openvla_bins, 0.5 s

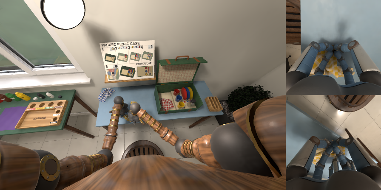R -75 244 954, -6 52 85, -100 -9 -2, 4, tips 0 -13 174, 9 -3 171, -3 10 172, -11 0 173. L -206 199 1049, 0 53 85, -94 -29 18, 13, tips 0 17 175, 14 0 173, 0 -15 173, -15 0 173. Base. Camera 1006, 0 -54 -84

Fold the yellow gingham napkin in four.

128 128 128 128 128 128 0 128 128 128 128 128 128 128 128 128 128 128 128 128 128 129 128 128 128 19 128 127 128 126 128 128 128 129 128 129 128 128 128 128 128
